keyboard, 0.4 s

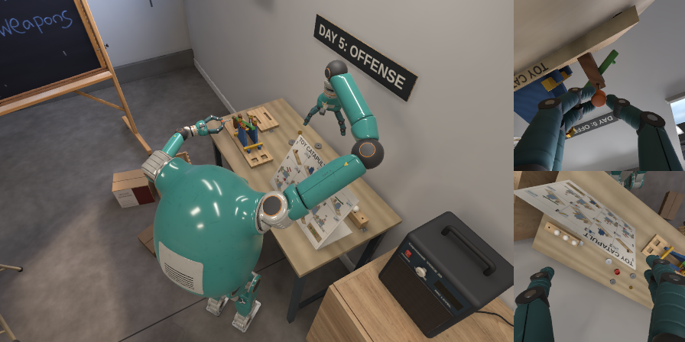R 257 775 916, 0 100 0, -89 0 46, 126, tips 0 -75 146, 12 74 147, -12 74 147. L -208 1115 1356, 90 0 44, -39 -49 78, 12, tips 0 16 145, 12 -13 146, -12 -12 146. Base. Camera 1204, 0 75 66, 100 1 0

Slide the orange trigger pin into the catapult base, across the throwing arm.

L> d5 i1 e1 l1 x12
